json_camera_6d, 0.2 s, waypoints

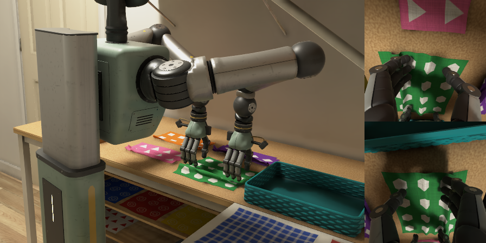R 200 170 1433, -3 96 28, -61 20 -76, 74, tips 0 -50 146, 23 43 147, 0 42 147, -23 42 147. L 55 134 1541, -3 96 29, 62 -21 76, 66, tips 0 47 145, 23 -39 147, 0 -37 146, -23 -38 146. Base. Camera 1373, 3 -96 -28
{"right": {"position": [0.200, 0.170, 1.433], "rotation": [0.791, 0.193, -0.581, -0.611, 0.203, -0.765], "gripper": 0.074, "thumb": [0.000, -0.050, 0.146], "index": [0.023, 0.043, 0.147], "middle": [0.000, 0.042, 0.147], "ring": [-0.023, 0.042, 0.147]}, "left": {"position": [0.055, 0.134, 1.541], "rotation": [-0.787, -0.197, 0.585, 0.617, -0.208, 0.759], "gripper": 0.066, "thumb": [0.000, 0.047, 0.145], "index": [0.023, -0.039, 0.147], "middle": [0.000, -0.037, 0.146], "ring": [-0.023, -0.038, 0.146]}, "base": [0.000, 0.000, 0.000]}

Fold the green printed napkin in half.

{"right": {"position": [0.199, 0.171, 1.432], "rotation": [0.791, 0.192, -0.581, -0.611, 0.203, -0.765], "gripper": 0.055, "thumb": [0.000, -0.041, 0.146], "index": [0.023, 0.032, 0.147], "middle": [0.000, 0.030, 0.147], "ring": [-0.023, 0.030, 0.147]}, "left": {"position": [0.054, 0.135, 1.539], "rotation": [-0.787, -0.197, 0.585, 0.616, -0.208, 0.760], "gripper": 0.048, "thumb": [0.000, 0.039, 0.145], "index": [0.023, -0.027, 0.147], "middle": [0.000, -0.025, 0.146], "ring": [-0.023, -0.027, 0.146]}, "base": [0.000, 0.000, 0.000]}
